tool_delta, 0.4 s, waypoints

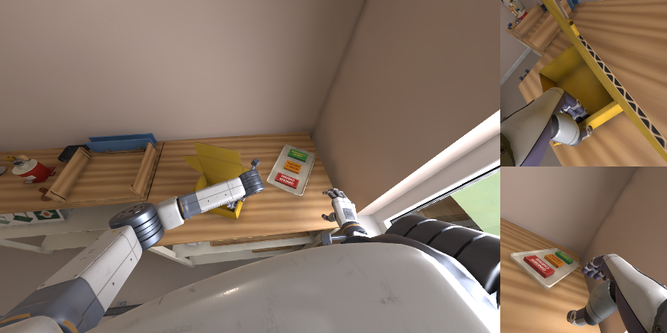R 297 616 274, -9 85 52, 14 -51 85, 75, tips 15 2 124, 21 92 126, 4 92 125, -12 93 122, -27 94 107. L -46 669 324, 22 98 1, 93 -21 -30, 5, tips 15 -35 125, 21 -55 125, 4 -55 125, -13 -54 122, -28 -52 110. Base. Head -18 53. Camera 740, 0 80 60, 100 0 0

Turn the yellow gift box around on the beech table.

R500500500500500500501t500500500r500500500l500500500 L530488500503507464495t502483495i499507497m500505498r500502499l500499500 B500500500 E500500
